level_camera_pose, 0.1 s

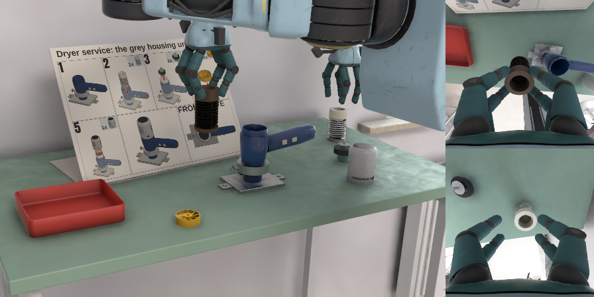R 312 353 1511, 0 100 -1, -32 1 95, 55, tips 18 -36 130, 19 36 130, -19 35 131, -19 -35 131. L -23 264 1149, 0 100 0, 83 -1 56, 27, tips 19 21 130, 19 -22 131, -19 -23 131, -19 22 131. Base. Camera 477, 1 32 95, 100 -3 0
R578588628500600499468501595055t500500500i500500500m500500500r500500500 L494566537500600500583499556027t500500500i500500500m500500500r500500500 B500500500

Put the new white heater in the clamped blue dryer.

R578588628500600500468500595055i500501500 L480570529500600500583500556012t500491497i500515495m500516495r500485495
